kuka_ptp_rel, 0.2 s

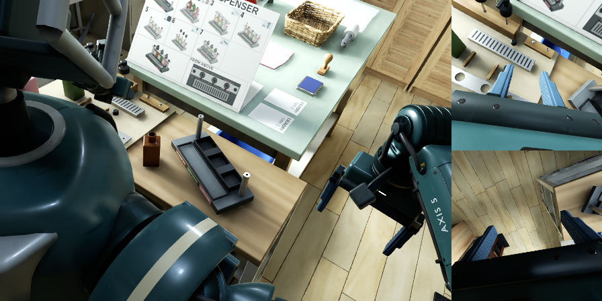R joints 110 76 -88 117 -75 107 -136, 358 -341 1079, 0 0 -100, 1 100 0, 110. L joints 87 73 -106 134 29 -76 -83, 448 327 932, 66 26 -70, 39 -92 2, 45. Torso joints 388. Base. Camera -88 -310 1536, 64 34 -69, 59 -79 16

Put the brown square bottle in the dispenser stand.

R: PTP_REL {A1 -0.02, A2 0.02, A3 -0.01, A4 -0.02, A5 -0.02, A6 -0.01, A7 -0.05}
L: PTP_REL {A1 0.45, A2 -3.63, A3 3.43, A4 -1.56, A5 11.47, A6 -9.78, A7 8.82}
